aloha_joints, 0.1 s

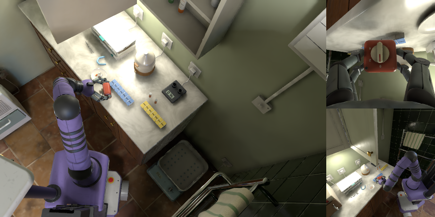R joints -5 25 19 120 -69 72 54, 496 -57 82, 21 -79 -57, 97 26 0, 69, tips 18 -43 146, 18 42 146, -18 42 146, -18 -43 146. Torso joints 433. Camera -68 -240 1460, 33 -9 -94, 6 -99 12
[-0.086, 0.444, 0.325, 2.102, -1.204, 1.253, 0.940, 0.54, 0.018, -0.043, 0.146, 0.018, 0.042, 0.146, -0.018, 0.042, 0.146, -0.018, -0.043, 0.146, 0.433]

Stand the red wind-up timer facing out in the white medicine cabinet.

[-0.088, 0.448, 0.322, 2.101, -1.205, 1.253, 0.944, 0.42, 0.018, -0.017, 0.141, 0.018, 0.003, 0.136, -0.018, 0.003, 0.136, -0.018, -0.003, 0.136, 0.455]
